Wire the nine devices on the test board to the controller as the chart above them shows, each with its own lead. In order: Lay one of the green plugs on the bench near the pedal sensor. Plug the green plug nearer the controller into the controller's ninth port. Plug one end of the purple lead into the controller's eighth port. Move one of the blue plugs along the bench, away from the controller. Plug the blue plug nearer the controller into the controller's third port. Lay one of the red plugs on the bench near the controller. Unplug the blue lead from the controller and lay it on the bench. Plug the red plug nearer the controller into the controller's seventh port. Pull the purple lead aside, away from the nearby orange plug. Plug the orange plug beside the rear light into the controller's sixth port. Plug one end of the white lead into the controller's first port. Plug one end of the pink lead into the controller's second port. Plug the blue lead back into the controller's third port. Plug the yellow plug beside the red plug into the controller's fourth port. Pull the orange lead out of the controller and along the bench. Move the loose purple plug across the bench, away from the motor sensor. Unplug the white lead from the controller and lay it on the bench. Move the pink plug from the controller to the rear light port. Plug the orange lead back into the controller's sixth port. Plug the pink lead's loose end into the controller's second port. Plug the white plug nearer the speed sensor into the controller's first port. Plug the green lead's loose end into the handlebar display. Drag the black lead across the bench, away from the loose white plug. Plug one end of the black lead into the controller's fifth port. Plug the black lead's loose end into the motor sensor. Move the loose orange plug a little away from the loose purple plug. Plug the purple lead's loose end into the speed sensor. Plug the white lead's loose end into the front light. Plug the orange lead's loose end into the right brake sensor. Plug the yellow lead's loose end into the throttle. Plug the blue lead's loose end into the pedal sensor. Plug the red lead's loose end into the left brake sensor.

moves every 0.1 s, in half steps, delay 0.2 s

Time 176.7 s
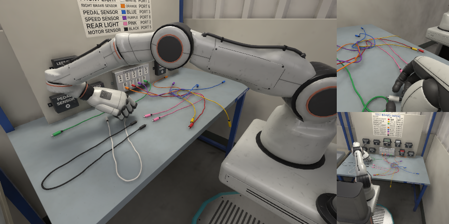C531 R446601419505586551600500491012t524543655i525590656m509562605r486557594l470555585e506519362

R525526486500510500500
R520526490
R510516497499502502500
R506512499
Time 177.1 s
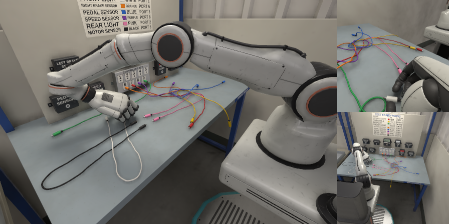C531 R449604418507586551599500488012t524543655i525590656m509562605r486557594l470555585e506519362

R504508501
R503506500
R503504500
hold
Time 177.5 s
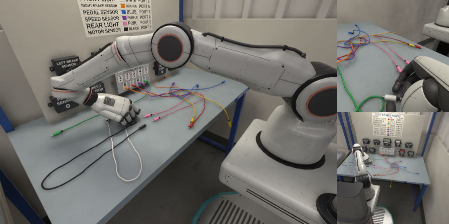C531 R449608417507586551599500487012t525543655i525590656m509562605r486557594l470555585e506519362

Rt499502500i500498500
Rt499504500i500496500
hold
Rt499503500i500496500
Rt499502501i500496501
Rt499502501i500496501
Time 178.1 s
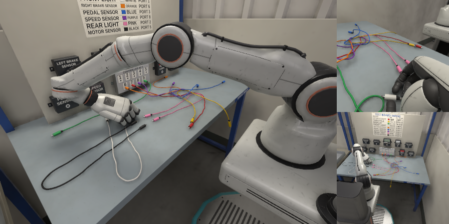C531 R449608417506586551599501487007t525546654i525587656m509562605r486557594l470555585e506519362

Rt499503500i500496500
Rt499504500i501495500
Rt499504500i501495500
Rt499503500i501495500
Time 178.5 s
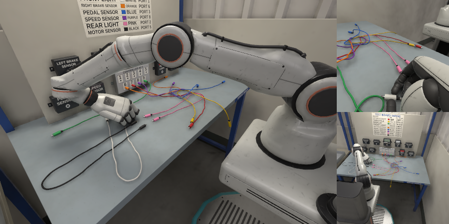C531 R449608417506586551599501487003t525548655i525583657m509562605r486557594l470555585e506519362

Rt499502498i500497498l500500499
Rt500510495i501491494m500500496r500501496l500501497
Rt501517491i503485490r500500496l501501496
Rt501518491i503484490m500500495r500500496l501501496
